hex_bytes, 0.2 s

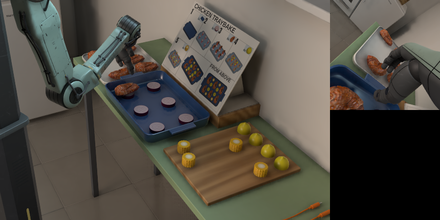R -131 961 1720, 23 97 11, -45 1 89, 60, tips 19 16 149, 31 95 150, 9 96 150, -13 48 77. Base. Camera 1900, 1 56 83, 100 -2 0

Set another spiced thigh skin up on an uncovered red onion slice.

6E3A0C84580A80D844793800800800800800800800800800800800800800800800
